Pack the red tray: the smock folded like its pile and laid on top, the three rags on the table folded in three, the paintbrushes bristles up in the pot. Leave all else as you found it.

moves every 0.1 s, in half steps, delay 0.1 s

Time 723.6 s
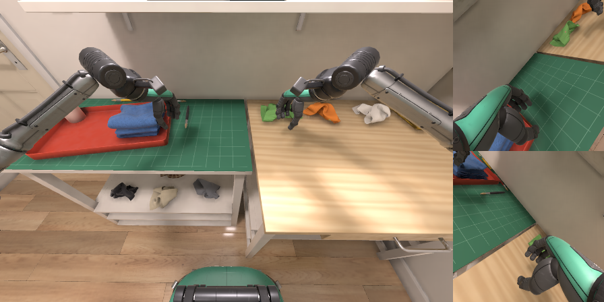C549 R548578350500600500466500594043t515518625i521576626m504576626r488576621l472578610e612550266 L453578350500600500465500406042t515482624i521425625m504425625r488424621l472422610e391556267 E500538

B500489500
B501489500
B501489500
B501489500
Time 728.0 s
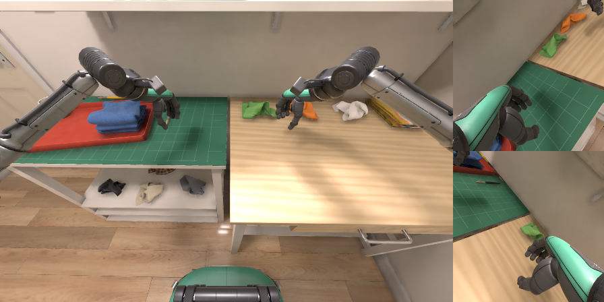C549 R548577350500600501466499594043t515518625i521576626m504576626r488576621l472578610e611551268 L453577350500600500465500406042t515482624i521425625m504425625r488424621l472422610e390557269 E500538

B502482500
B502467500
B500454500
B499446499
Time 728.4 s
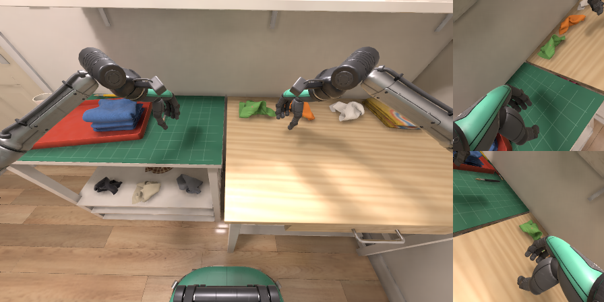C550 R548578350501600500466501594043t515518625i521576626m504576626r488576621l472578610e615550266 L453579350501600499466500406042t515482624i521425625m504425625r488424621l472422610e393556266 E500538

B499443500
B500444500
B500449500
B500458500
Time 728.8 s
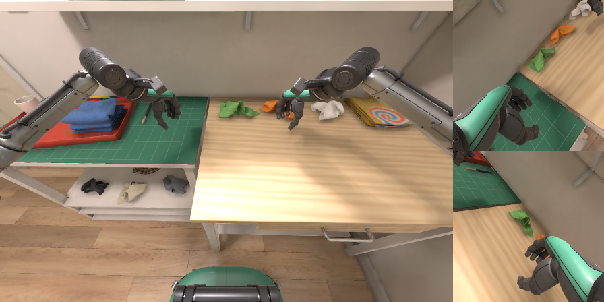C549 R548578350500600500466500594043t515518625i521576626m504576626r488576621l472578610e612550266 L453578350500600500465500406042t515482624i521425625m504425625r488424621l472422610e390556267 E500538

B500470500
B500483500
B502490500
B507485500
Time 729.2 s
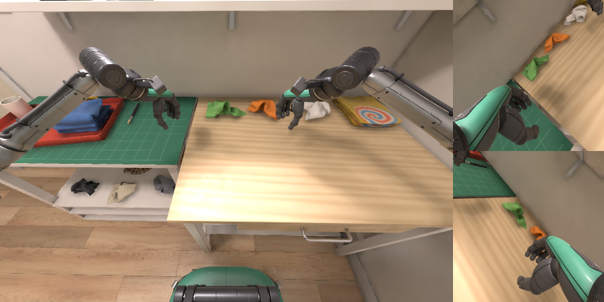C549 R548578350500600500466500594043t515518625i521576626m504576626r488576621l472578610e612550267 L453578350500600500465500406042t515482624i521425625m504425625r488424621l472422610e390556268 E500538

B512473501
B515464501
B514466500
B509479500
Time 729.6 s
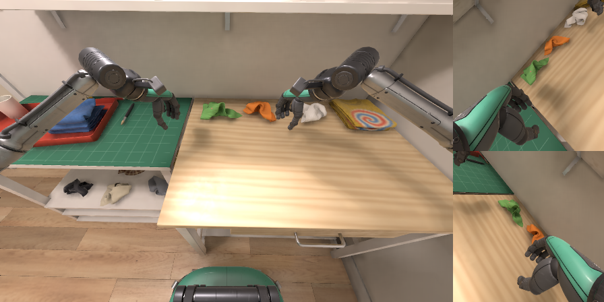C549 R548578350500600500466500594043t515518625i521576626m504576626r488576621l472578610e613550267 L453578350500600500465500406042t515482624i521425625m504425625r488424621l472422610e392556268 E500538

hold
hold
hold
hold
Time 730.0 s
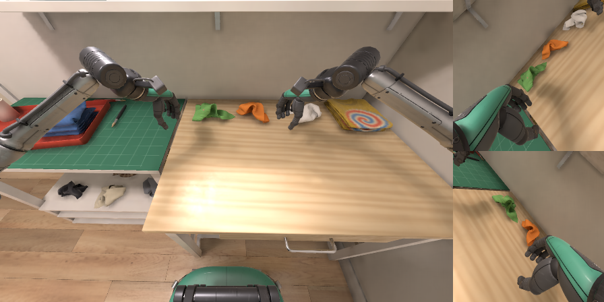C549 R548577350501600500466500594043t515518625i521576626m504576626r488576621l472578610e613550267 L453578350501600500466500406042t515482624i521425625m504425625r488424621l472422610e392556267 E500538

hold
hold
hold
hold
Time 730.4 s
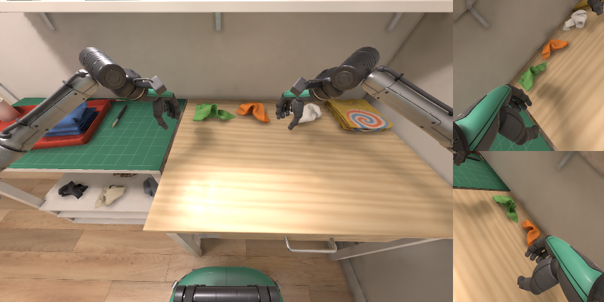C549 R548578350500600500466500594043t515518625i521576626m504576626r488576621l472578610e612550266 L453578350500600500465500406042t515482624i521425625m504425625r488424621l472422610e390556267 E500538

hold
hold
R502502500 L502502500
R500514500e496526504 L500514500e504524502
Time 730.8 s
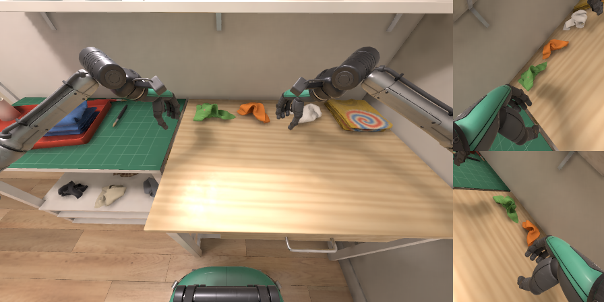C549 R548578350500600500466500594043t515518625i521576626m504576626r488576621l472578610e612550266 L453578350500600500465500406042t515482624i521425625m504425625r488424621l472422610e391556267 E500538

R498532500498500500500e492558508 L500532500498500500500e508554508
R498552502e493580512 L500552502e510574509
R502558504e494582508 L500558504e506578508
R500554502e496578508 L500554502e504574508
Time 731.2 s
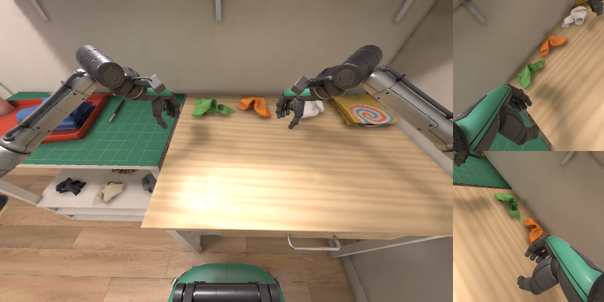C551 R548578347500600499466501594043t515518625i521576626m504576626r488576621l472578610e611554265 L453578347500600499465499406042t515482624i521425625m504425625r488424621l472422610e392560266 E500538

R500544498e497572510 L500546498e504568510
R500536498e497566512 L500536498e503562512
R500532498e497564514 L500532498e503560514
R500524498e497564516 L500524498e505560518
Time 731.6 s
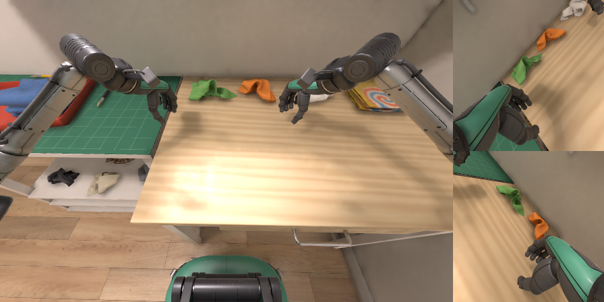C554 R548577342500600499466501594043t515518625i521576626m504576626r488576621l472578610e610558261 L453577342500600499466499406042t515482624i521425625m504425625r488424621l472422610e393562262 E500538

R500508498502500500500e495550516 L500508498502500500500e507546516
Re495524510 L500494498
R500492498
hold
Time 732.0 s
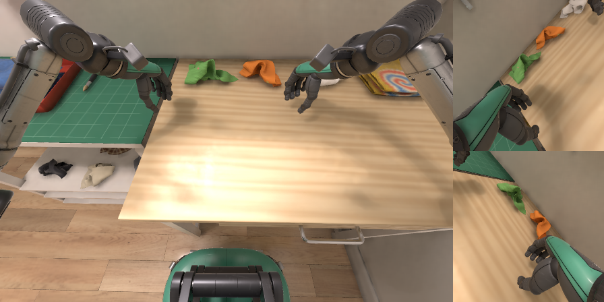C557 R548570337500600500466500594043t515518625i521576626m504576626r488576621l472578610e609558259 L453570337500600500466500406042t515482624i521425625m504425625r488424621l472422610e393562260 E500538

hold
R481504527500496500500t500501500i500498500m500498500r500499500l500501500
R463502554500490500500t500502500i500497500r500498500l500499500
R453500564500488500500t500506499i500497499l500497500
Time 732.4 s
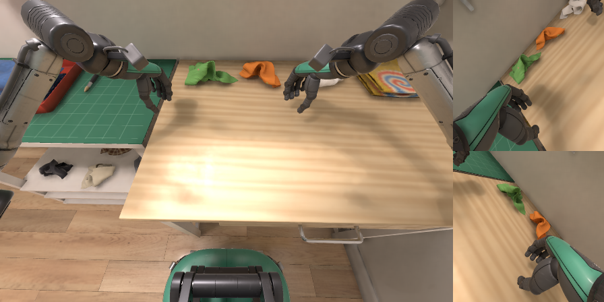C557 R546570339500600500465500594042t515518625i521575626m504575626r488576621l472578610e608559261 L453570337500600500466500406042t515482624i521425625m504425625r488424621l472422610e393562260 E500538

R453498564500488500500t500503500i500498500m500498500r500498500l500500499
R455498562500488500500t500501500l500497500
R455498562500488500500t500501500i500499500m500498500r500498500l500498500
R455500564502488500500t500501500l500497500
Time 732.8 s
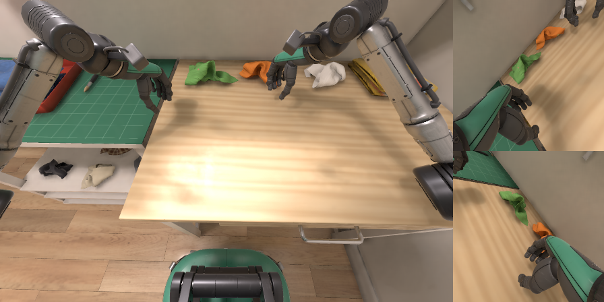C557 R536570352500600499457501590036t515522625i521572626m504573626r488573621l472577609e596559273 L453570337500600500466500406042t515482624i521425625m504425625r488424621l472422610e393562260 E500538

R453500564502488500500t500502500i500498500m500498500r500498500l500498500
R453500564502490500500t500504499i500497499l500498500
R455498564500490500500t500502500i500498500m500498500r500498500l500498500
R457500562500488500500t500503500
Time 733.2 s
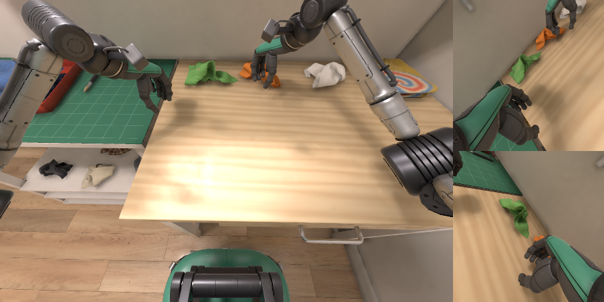C557 R524570366500600499448501586030t515525624i521569625m504570625r488571621l472573609e580553284 L453570337500600500466500406042t515482624i521425625m504425625r488424621l472422610e393562260 E500538

R457502560502488500500t500507499i500498500m500498499
R461508554t499499500i500499500m500499500
R464514550
R468518546i500501500
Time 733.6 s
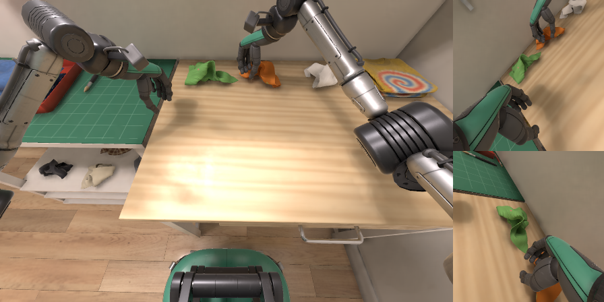C557 R515571378501600499443501582026t515528624i521568625m504569625r488570621l472572609e567547290 L453570337500600500466500406042t515482624i521425625m504425625r488424621l472422610e394562260 E500538

R470520544
R472520543
R474520541
R483512525
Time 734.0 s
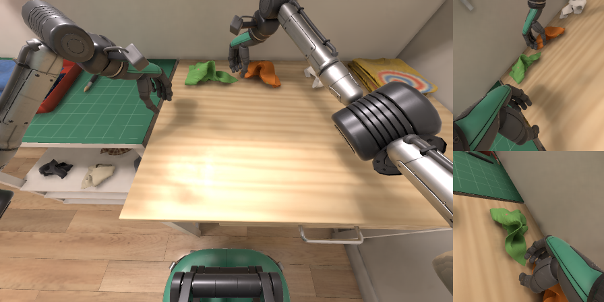C557 R509575386500600499443501582029t515525624i521569625m504569625r488570621l472572609e557542292 L453570337500600500466500406042t515482624i521425625m504425625r488424621l472422610e393562260 E500538

hold
hold
hold
R500500500
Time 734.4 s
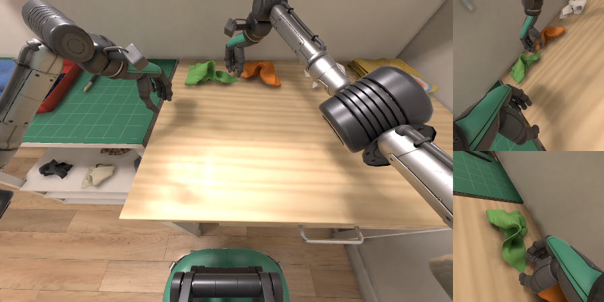C557 R506577389500600500443501582029t515525624i521569625m504569625r488570621l472572609e551538293 L453570337500600500466500406042t515482624i521425625m504425625r488424621l472422610e393562260 E500538

hold
R500508502
R504522506500500502500
R504528506
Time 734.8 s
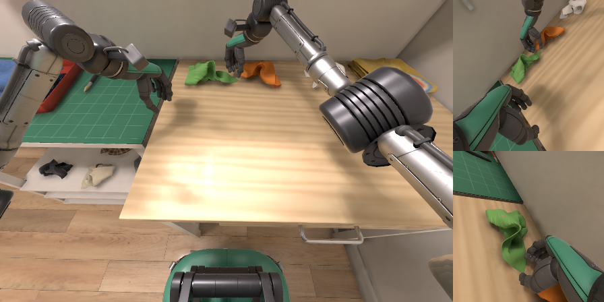C557 R507578389500600500443500582029t515525624i521569625m504569625r488570621l472572609e550539293 L453570337500600500466500406042t515482624i521425625m504425625r488424621l472422610e393562260 E500538

R504524502
R500516500
R500516500
R500512500
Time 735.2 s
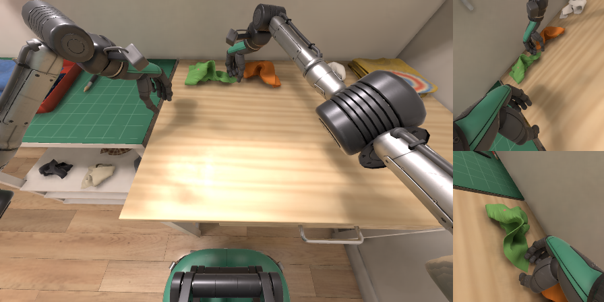C557 R507582390500600500443500582029t515525624i521569625m504569625r488570621l472572609e550540292 L453570337500600500466500406042t515482624i521425625m504425625r488424621l472422610e393562260 E500538

hold
hold
Rt500501500l500499500
Rt500505500i500496500m500495500r500496500l500495500
hold
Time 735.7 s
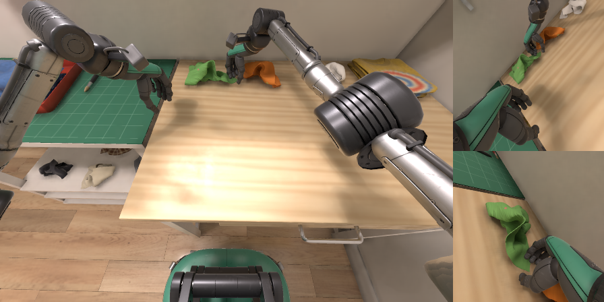C557 R507584390500600500443500582028t515525624i521568625m504568625r488569621l472570609e550540292 L453570337500600500466500406042t515482624i521425625m504425625r488424621l472422610e393562260 E500538

Rt500505500i500496500m500495500r500495500l501495500
Rt500505500i500496500m500495500r500496500l501494500
Rt500505500i500496500m500495500r500496500
Rt500506500i500496500m500495500r500496500l500495500
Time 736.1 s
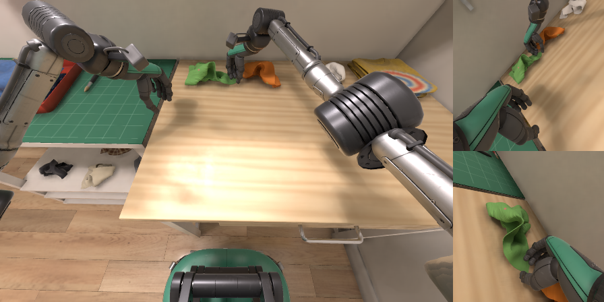C557 R507584390500600500443500582018t515529625i521563625m504562625r488564621l473564609e550540292 L453570337500600500466500406042t515482624i521425625m504425625r488424621l472422610e393562260 E500538

Rt500506499i500496500m500495500r500495500l500495500
Rt500507499i500496500m500495500r500495500l500495500
Rt500506500i500496500m500495500r500495500l500495500
Rt500504500i500496500m500495500r500495500l500495500
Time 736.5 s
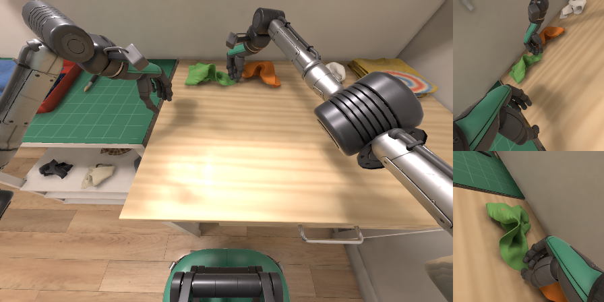C557 R507584390500600500443500582005t515536624i521558625m504555625r488557621l473557609e550540292 L453570337500600500466500406042t515482624i521425625m504425625r488424621l472422610e394562260 E500538

Rt500505500i500495500m500495500r500495500l500495500
Rt500506500i500495500m500495500r500495500l500494500
Rt500507500i500495500m500494500r500495500l500495500
Rt500509499i500495499r500495500
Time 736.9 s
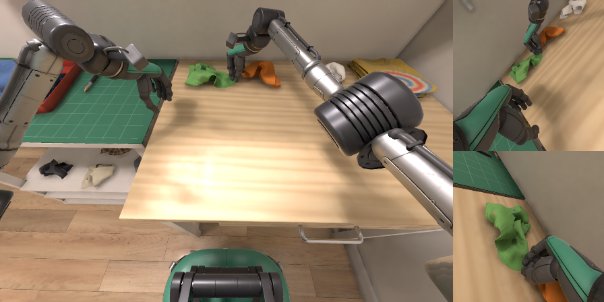C557 R507583390500600500443500582000t515538626i521553626m504551626r488552622l472551610e550540292 L453570337500600500466500406042t515482624i521425625m504425625r488424621l472422610e393562260 E500538

Ri500495499r500496500
Rt501510496m500497498
Rt503521491i499490496m500494496
Rt504531485i498484493m501492495
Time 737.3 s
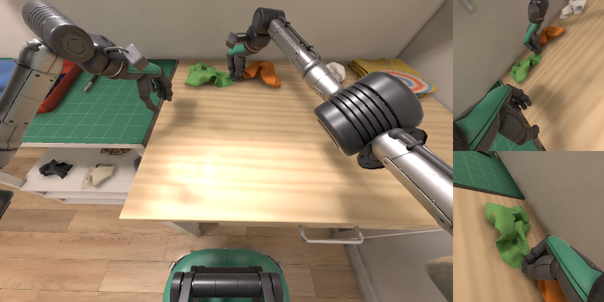C557 R507583390500600500443500582000t515543625i522551626m504547625r488547622l472549609e550540292 L453570337500600500466500406042t515482624i521425625m504425625r488424621l472422610e393562260 E500538

Rt504531485i497483492m501492496
hold
Rm501492495
hold
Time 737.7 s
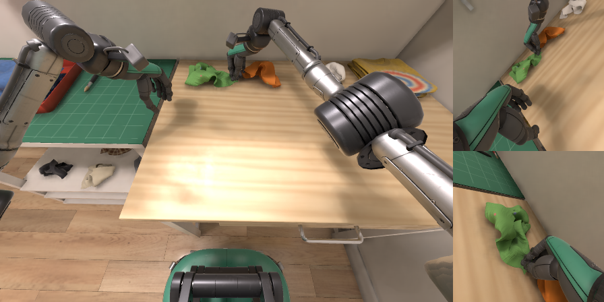C557 R507584390499600500443500582000t515552622i524550625m504546625r488547622l472549609e550540292 L453570337500600500466500406042t515482624i521425625m504425625r488424621l472422610e393562260 E500538

Rt504523487
hold
Ri494484492
R498486494502500500500
R495464486504502502500
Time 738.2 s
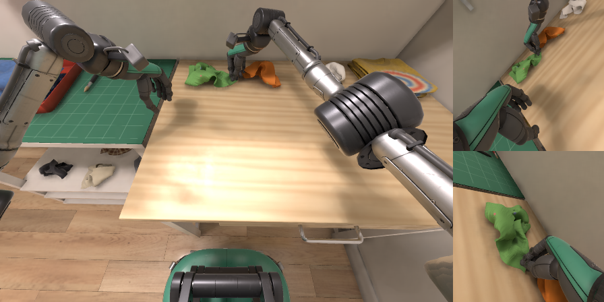C557 R507584390499600500443500582000t517552622i525550626m507547625r488547622l472549609e550540292 L453570337500600500466500406042t515482624i521425625m504425625r488424621l472422610e393562260 E500538

R495448480506502504500
R495444476506502506500
R495444476506504504500e538506494
R495444476506504504500
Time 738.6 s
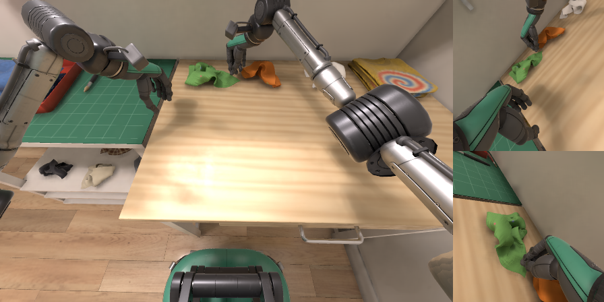C557 R506573386497600504444494583000t517552622i525551626m507547625r488547622l472549609e559545291 L453570337500600500465500406042t515482624i521425625m504425625r488424621l472422610e393562260 E500538

R497442470510502505500
R498442458514502509500m498491495
R497442450519502511500t499499500i496495498m497501499r500504500l500504500
R497442444521502513500t498494501i497498500m498503500
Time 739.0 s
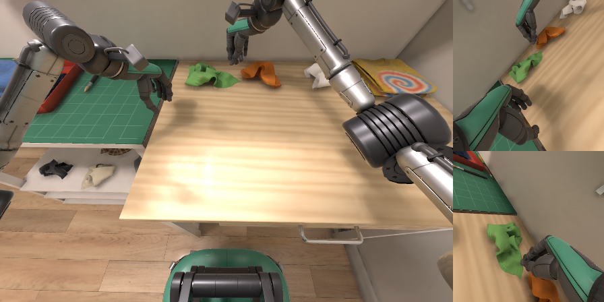C557 R506561379492599514447484583000t515553622i524551625m504547625r488547622l472549609e570550289 L453571337501600500465500406042t515482624i521425625m504425625r488424621l472422610e394562260 E500538

R499440442521502513500t499491501i499500500m500504501
R499440440521504513500
R499440440521504511500t499494500m499503501
R499442442521502511500m499503502
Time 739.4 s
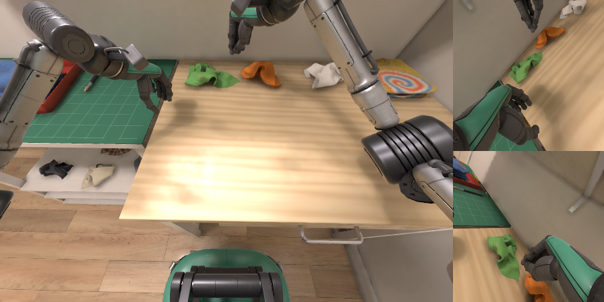C557 R506550369484595527451468581000t515550621i523552626m504547624r488551622l472553609e577554285 L453570337501600500465500406042t515482624i521425625m504425625r488424621l472422610e393562260 E500538

R501440444521502511500i500498500m499503502
R501438446519502511500t498495501i500499500
R503436450517500511500e525498489
R504434452516500509500m499504502
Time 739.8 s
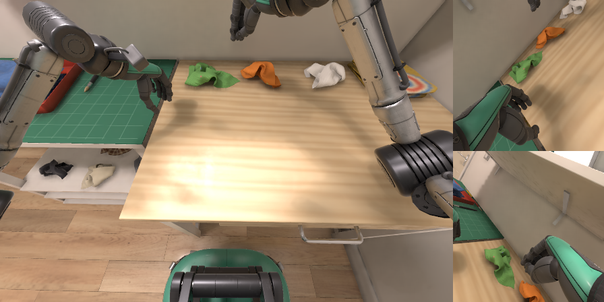C557 R506535357475587543457451576000t514549620i524552626m503546624r488551622l472553609e585557281 L453570337500600500465500406042t515482624i521425625m504425625r488424621l472422610e393562260 E500538

R506434454514500507500i501500500
R506432454514498507500
R508432454514498507500t497495500
R508434454514500507500i500501500
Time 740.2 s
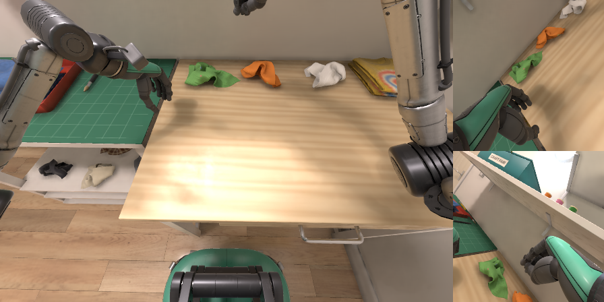C557 R508522348470581551460441570000t514549620i525551626m503546624r488551622l472553609e588555280 L453570337500600500465500406042t515482624i521425625m504425625r488424621l472422610e393562260 E500538

R508434454514500507500m499504502
R508434456516500507500
R508432456516500507500
R508434456514500507500
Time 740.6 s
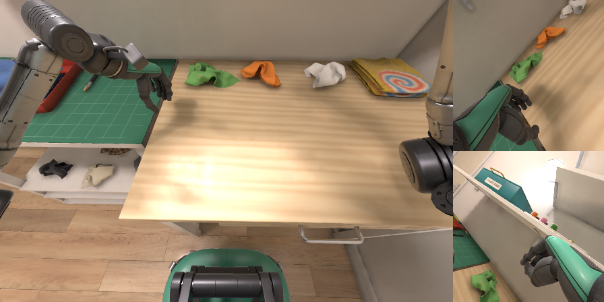C557 R510506338465572560464430562000t514546619i525552626m503549625r488551622l472553609e590552280 L453570337500600500466500406042t515482624i521425625m504425625r488424621l472422610e393562260 E500538

R504452468510500505500t498498501i500499500
R501480486i499499500
R500496498t498499501i498498499
Ri498498499m501500500
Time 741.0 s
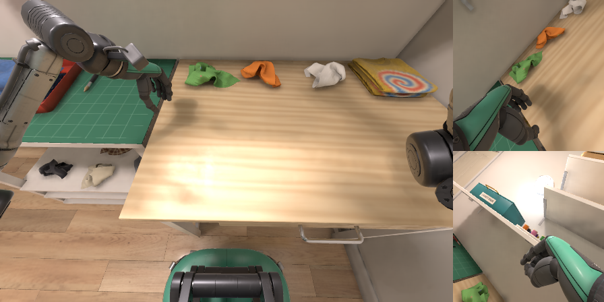C557 R511498333463567565467426558000t513545620i524552626m502550626r488551622l472553609e590550281 L453570337500600500466500406042t515482624i521425625m504425625r488424621l472422610e393562260 E500538

hold
Ri499498500 E500488
E500465
Rm500499499 E500440
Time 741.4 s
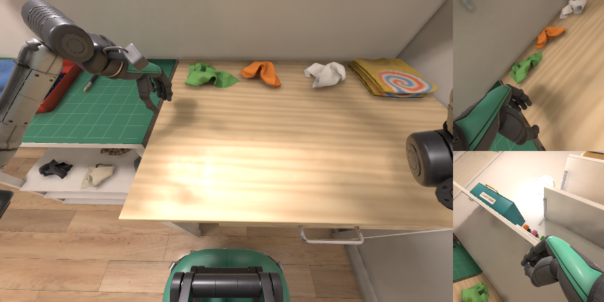C556 R511498333463567564467426558000t513545620i523551626m503551626r488551622l472553609e590550281 L453570337500600500466500406042t515482624i521425625m504425625r488424621l472422610e393562260 E500538

E500429
E500442
hold
hold
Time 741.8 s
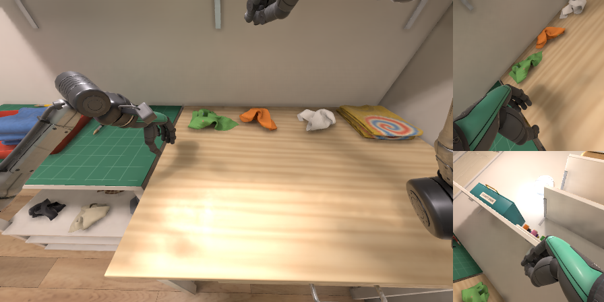C542 R511503330463567564467426558000t512545620i522551626m503550626r488551622l472553609e590555277 L453575334500600500465500406042t515482624i521425625m504425625r488424621l472422610e393567257 E500523

Ri499498499
hold
Rt498500500
Rt498500501
Rt499501501
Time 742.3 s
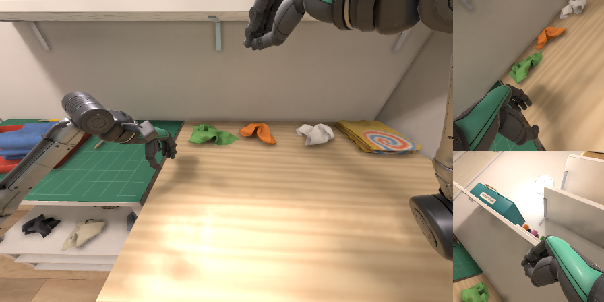C539 R511504329463567564467426558000t512545620i522551626m503551626r488551622l472553609e590556277 L453577333500600500465500406042t515482624i521425625m504425625r488424621l472422610e393568256 E500520

R499518510496500498500t499499501r500501500l500501500
R497550528488502495500t499496501i500501500m500501500r500502500l500502500
R496572542482502493500t499488501i501507501m500506500r500507500l500505500
R496578546480502491500m500505500r500505500l500505500
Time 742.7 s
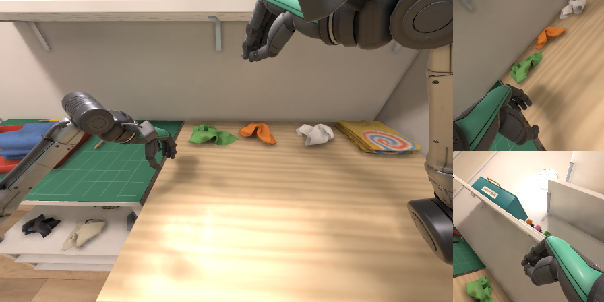C539 R511511333465571561465430562000t512544621i522552626m503552626r488552622l472554609e590558276 L453577333500600500465500406042t515482624i521425625m504425625r488424621l472422610e393568257 E500520

R496576546480502491500t500490501i500508501m501507500r500507500l500506500
R496576544482502491500t501496501i499503500m501503500r500503500
R494576544482502491500t502494501i499506499m501507500r500507500l500507500
R494576546481502489500t502499501i499502499m500503500r500502500l500503500
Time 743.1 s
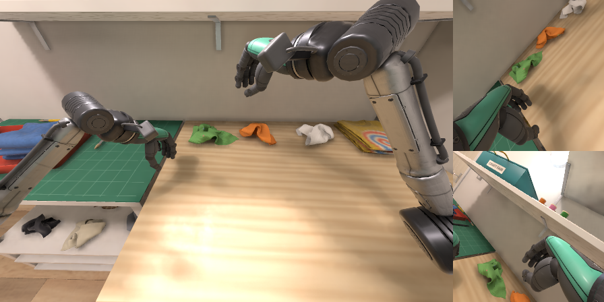C539 R509530343473583549461444573013t512532623i522560626m504560626r488560622l472562609e588562276 L453576333500600500465500406042t515482624i521425625m504425625r488424621l472422610e393568256 E500520

R495574550479502489500t502495501i500506500m500506500r500506500l500506500e488500507
R497572552480504491500t501500501i500501500m500501500r500501500l500502500
R497568554480504491500t501495501i500505500m500505500r500505500l500505500
R495568558477504489500t501500500i500501499m500501499r500501500l500501500
